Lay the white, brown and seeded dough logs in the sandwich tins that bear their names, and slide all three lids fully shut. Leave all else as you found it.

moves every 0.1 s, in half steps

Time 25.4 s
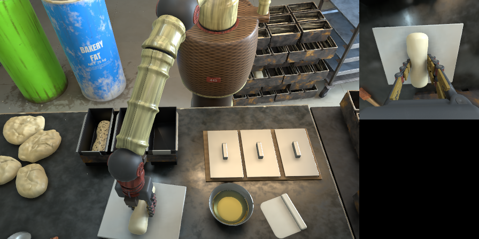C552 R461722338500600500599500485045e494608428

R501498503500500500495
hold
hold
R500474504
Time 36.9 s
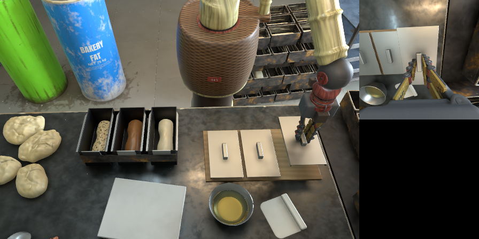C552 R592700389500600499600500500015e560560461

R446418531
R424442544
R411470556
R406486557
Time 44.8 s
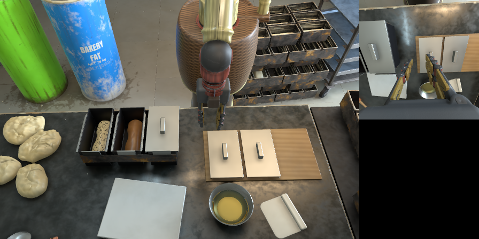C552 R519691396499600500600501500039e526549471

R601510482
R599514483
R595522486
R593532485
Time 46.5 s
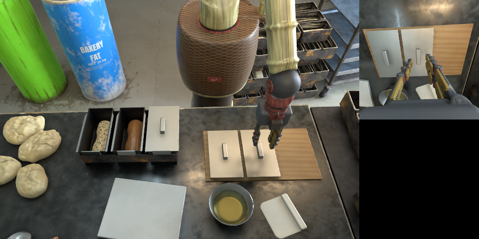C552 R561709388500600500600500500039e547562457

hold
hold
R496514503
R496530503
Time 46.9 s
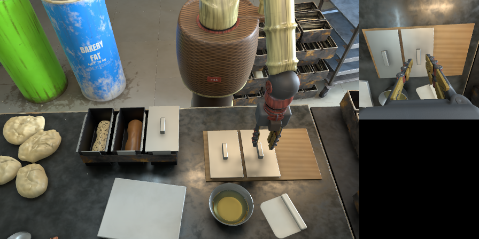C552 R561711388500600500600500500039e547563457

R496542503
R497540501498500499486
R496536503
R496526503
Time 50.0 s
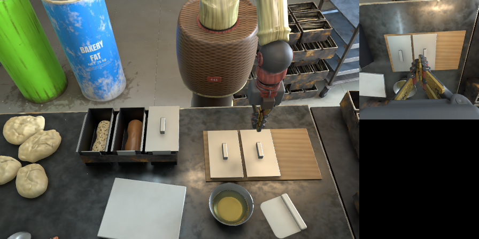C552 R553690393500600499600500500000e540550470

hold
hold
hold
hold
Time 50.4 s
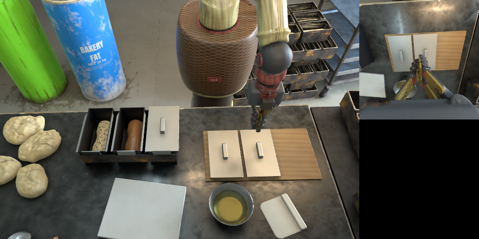C552 R553691393500600500600500500000e541550469

R505516498500500500540
R517540493
R527560487
R531566484
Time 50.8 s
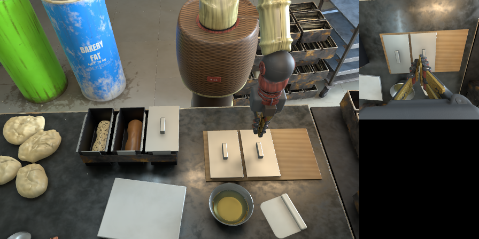C552 R556698391500600500600500500003e543555463

R526556489
R517538493498498499500
R507516499
hold
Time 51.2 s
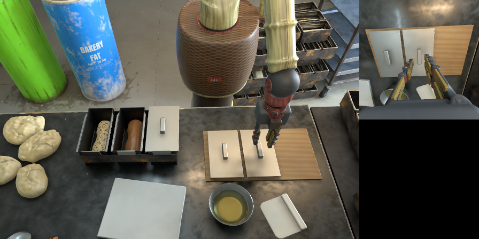C552 R560708389499600500600501501033e546561457

hold
hold
R499514502
R500532500
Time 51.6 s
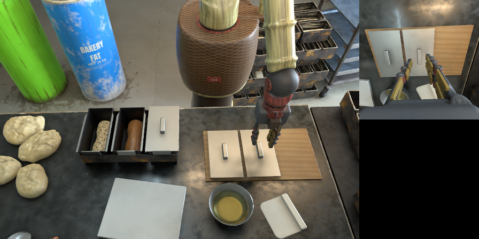C552 R560709389500600500600500501040e546561457

R499544502
R498544499499500497486
R499538502
R499528502
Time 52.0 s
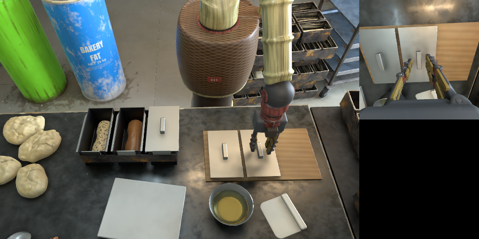C552 R561719388501600500600499501040e547567452

R498514504
hold
R499496502
R498498504500500500474
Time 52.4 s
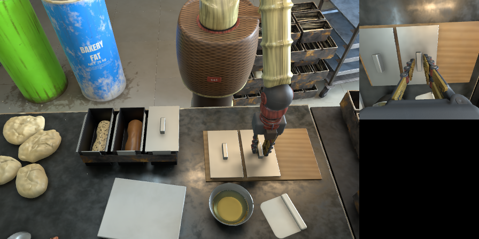C552 R561722388501600500600499501026e547569451

hold
hold
hold
hold
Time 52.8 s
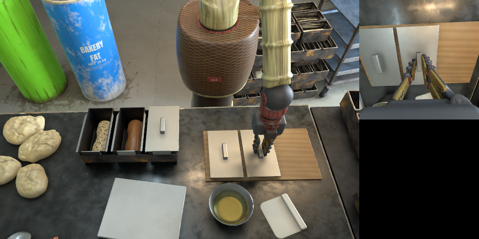C552 R561722388501600500600499501016e547569451

hold
hold
hold
R499470502
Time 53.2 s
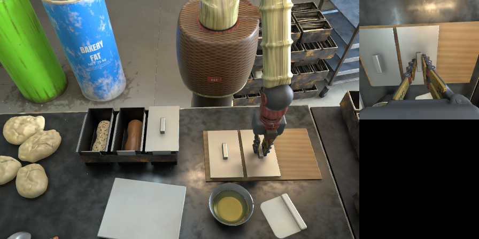C552 R561722389501600500600499501015e547569451

R499442502
R497412501
R495398504
R485392508
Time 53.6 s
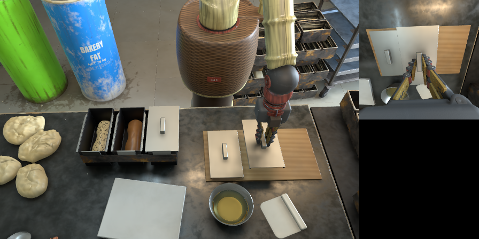C552 R560706389501600499600499501015e545559459

R470400519
R446420531
R425444545
R412472554
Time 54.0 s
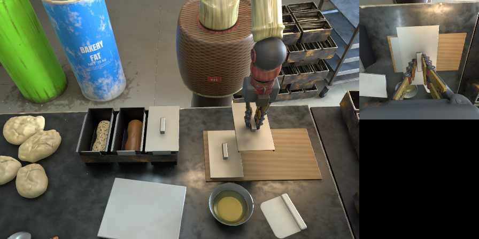C552 R548689396501600499600499501015e539549471

R408488556
R408496556501502503500
R408496556
R407498558
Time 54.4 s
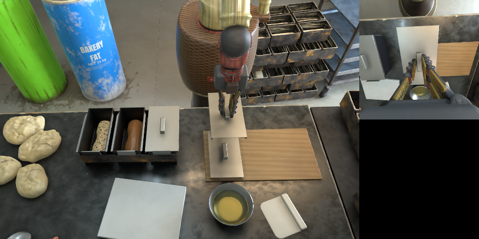C552 R530688406501600499600499500015e531544480

R406498557
R405498559
R406496557
R407496558
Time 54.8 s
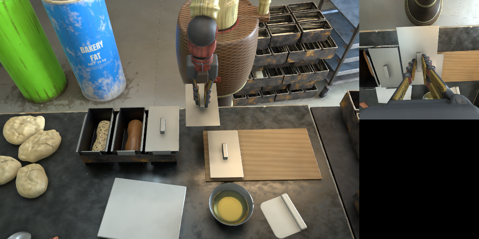C552 R507688420501600499600499500015e523542487

R407498558502500501500
R407498558
R406498556
R406498557
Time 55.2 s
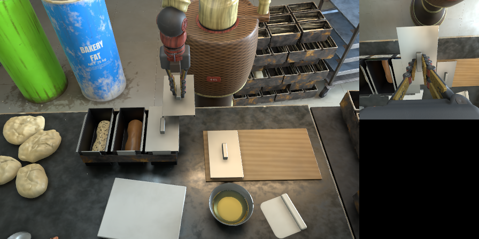C552 R490688430501600500600499500015e516541493

R407498558
R407498558499502502500
R408498556
R408500556
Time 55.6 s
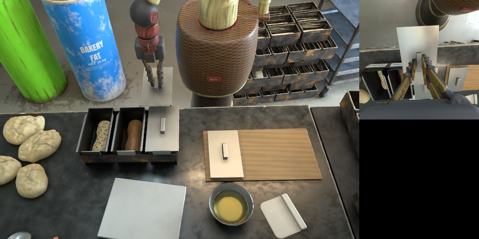C552 R467689443502600499600498499015e509541498

R409506555
R415520553
R424530549
R443532536
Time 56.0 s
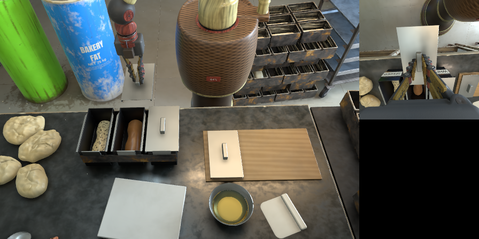C552 R451693453502600499600498499015e499543498

R465528525
R485516512
hold
hold
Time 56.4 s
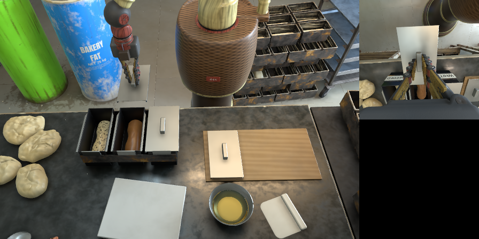C552 R446697456501600500600499499015e495546497

hold
hold
hold
R502496501
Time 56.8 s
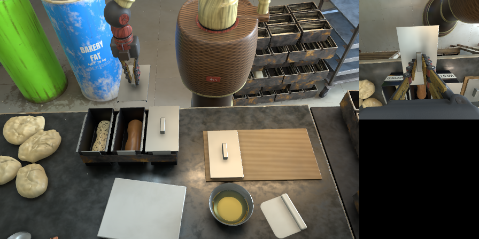C552 R446697456500600500600499499015e495546497

R504496500
hold
hold
hold
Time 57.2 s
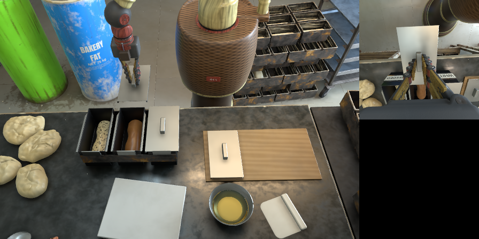C552 R446697455500600500600500499015e495546497

R502504492
R500512482502500501500
R501514476
R502510474499500502500
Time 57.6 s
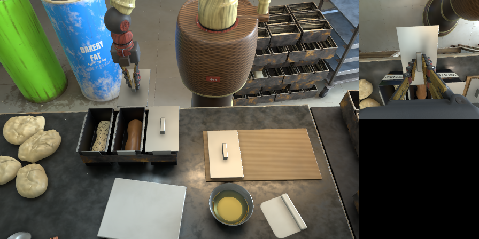C552 R446701451500600501600500499015e493548493

R502504474
R502498474
R500496473
R501496471
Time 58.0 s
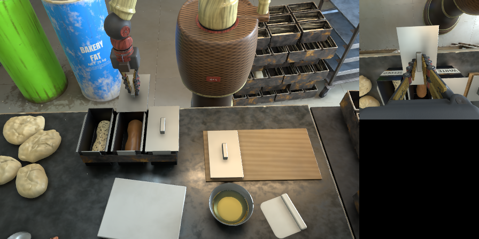C552 R446701446500600500600500499015e493550490

R502496470
R502496465
R502496452
R501496437
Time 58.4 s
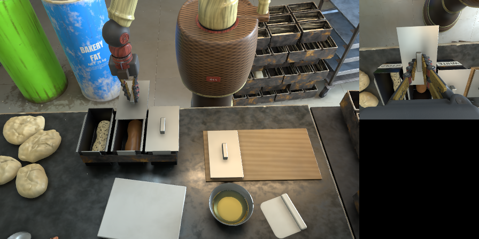C552 R446701437500600500600500499015e492551485

R500496430
R501496428
R500496430
R502496431
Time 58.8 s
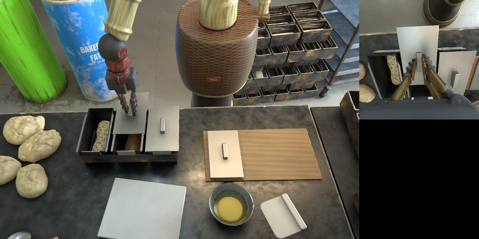C552 R446701419500600501600500499015e491556477

R502496431
R500496435
R500496446
R501496462
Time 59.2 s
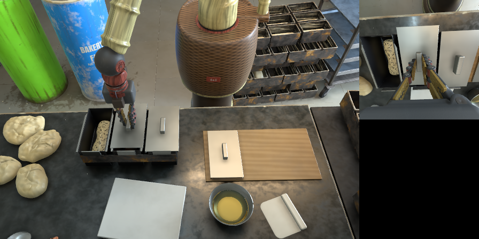C552 R446701406500600501600500499016e490560469

R503496477
R504496484
R502496492
R501496498
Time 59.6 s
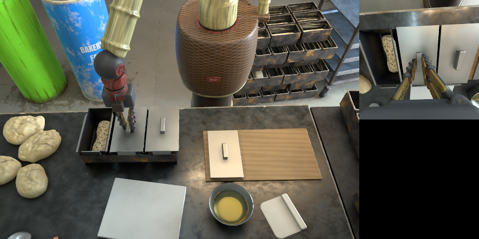C552 R446701403500600500600500499015e490561467

hold
hold
R502496501
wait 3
R502496501500500500510
R502496501500500500507
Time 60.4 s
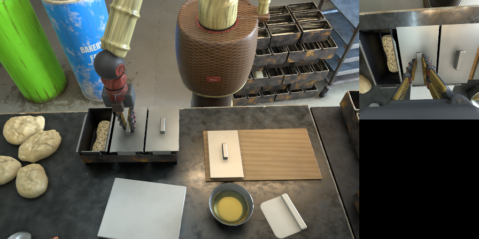C552 R446701403500600500600500499015e490561467

hold
hold
hold
hold
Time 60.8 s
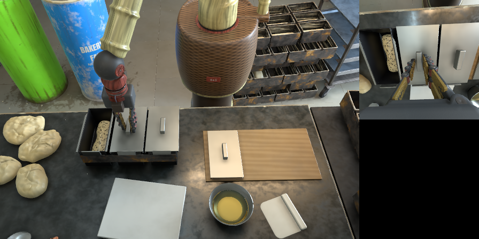C552 R446701403500600500600500499022e490561467

R503488504500500500509
R502466501
R513448496499500502517
R542444492
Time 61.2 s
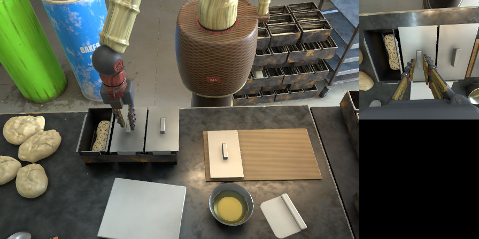C552 R446697403500600500600500499023e492558469

R573456490
R593476485
R601494482
R601502482501498498500
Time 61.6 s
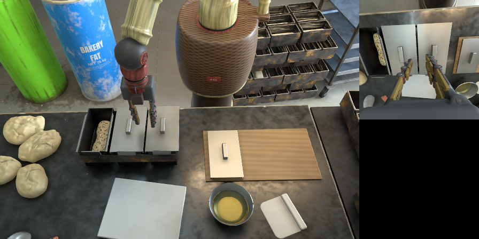C552 R465690400499600500600501499039e502553471

R601502482
R602500485
R602500485
R602504485
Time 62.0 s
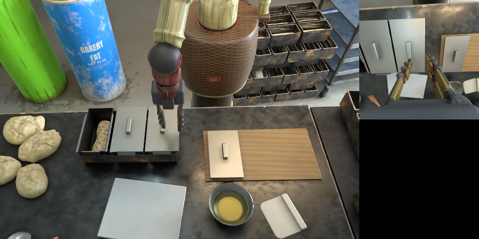C552 R487691396499600500600501500039e512552469

R601508482
R599514483
R598522485
R595530486
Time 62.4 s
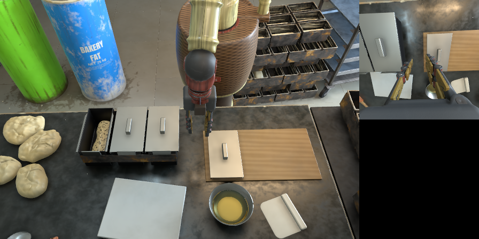C552 R509695392499600501600501500039e522553466

R589538485
R581548487
R565552491
R544542493
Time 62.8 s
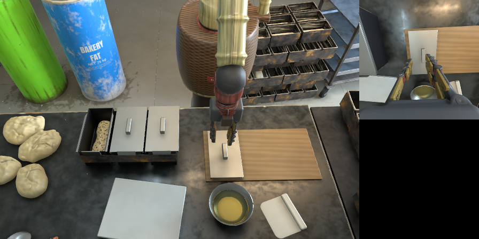C552 R527705389499600501600501500039e530558459

R524528497
R509512500
hold
hold
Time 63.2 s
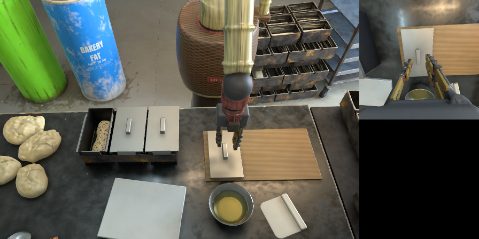C552 R531709388500600500600500500039e531561457

hold
hold
hold
R496498503
R495496502
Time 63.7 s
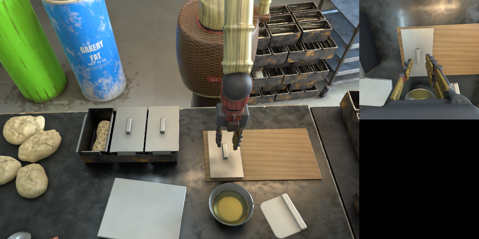C552 R531709388500600500600500500039e531561457

R496496503
hold
hold
R499514502
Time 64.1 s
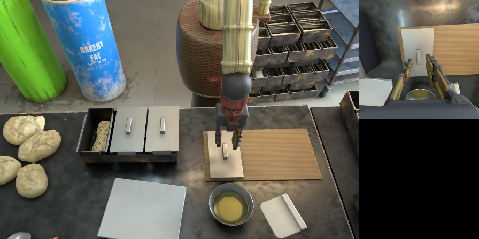C552 R530709388500600500600500500039e531561457

R496530503
R496540503
R496540503498502499486
R498536504
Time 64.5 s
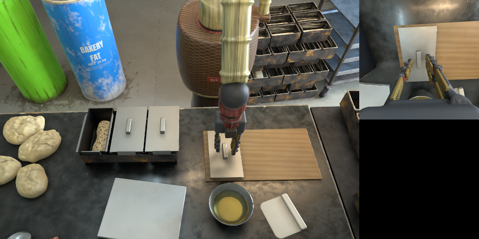C552 R530719388500600500600500499039e531566453

R497526505
R498514504
hold
hold
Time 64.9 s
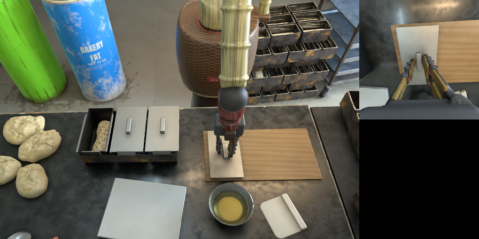C552 R530722388500600500600500499025e530568451

R499496502500500500474
hold
hold
hold
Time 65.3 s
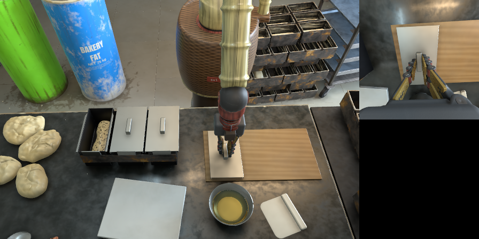C552 R530722388500600500600500499016e531568451

hold
hold
hold
hold
R496470503
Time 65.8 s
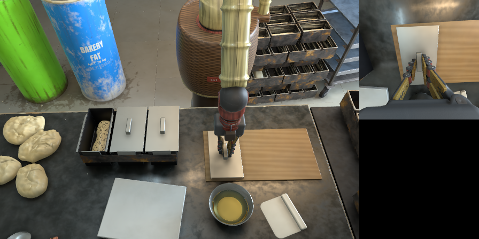C552 R530722388500600500600500499015e531568451

R496442503
R497414501
R497400505
R487392507
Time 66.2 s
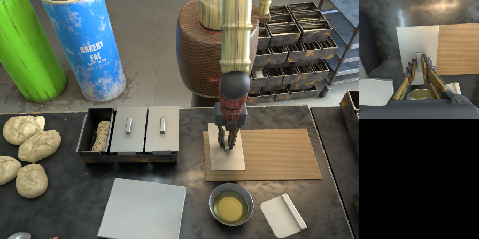C552 R530706388500600499600500499015e530559459

R473398518
R448420532
R425444545
R413470552
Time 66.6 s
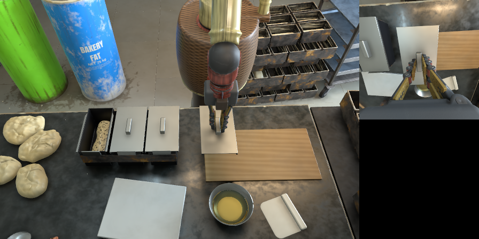C552 R520689395501600499600499499015e526549472

R408486556
R407494558
R407496558
R409498559
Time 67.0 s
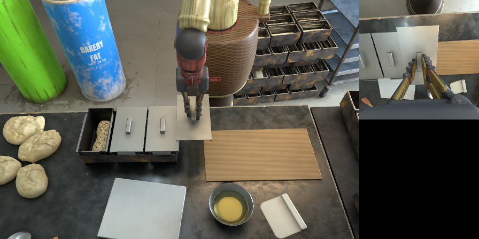C552 R502688405501600499600499499015e519546479

R409498559
R407496558
R406496557
R407498558
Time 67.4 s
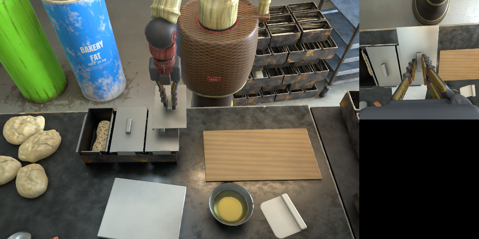C552 R480688418501600499600499499015e511544485

R409498559
R409498559
R407498558
R408496556
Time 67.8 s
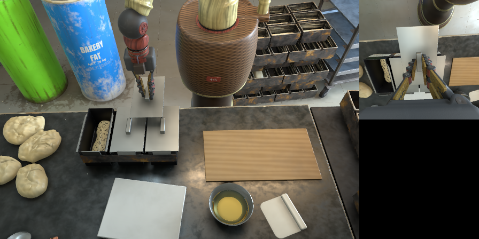C552 R460688430501600499600499499015e503545490

R408496556
R409498559
R409498559
R410500557
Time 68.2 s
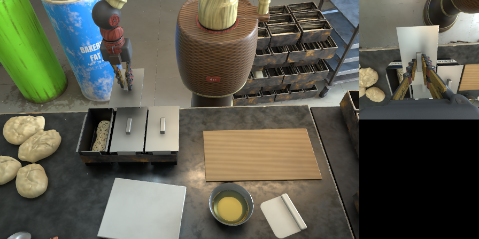C552 R440688442501600500600499499015e494546493

R411506556
R416518554
R425530549
R445532537
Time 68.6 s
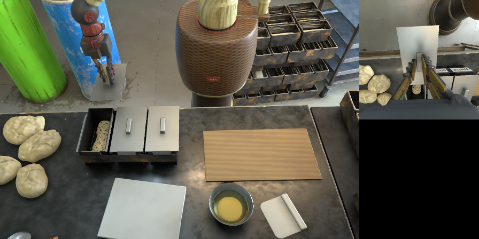C552 R422692453501600500600499499015e483550495

R465528525
R485516512
hold
R502494501500500500500
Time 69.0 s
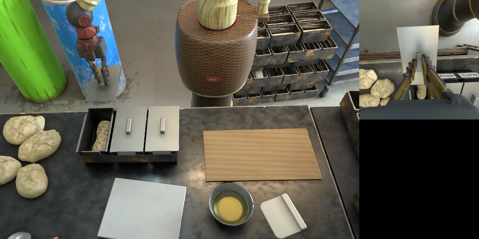C552 R416697456500600500600500499015e479553495

hold
hold
hold
hold
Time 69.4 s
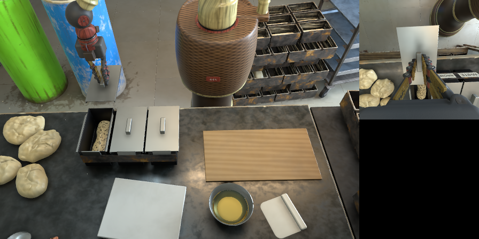C552 R416697456500600500600500499015e479553495

R505496503
R507496504
hold
hold
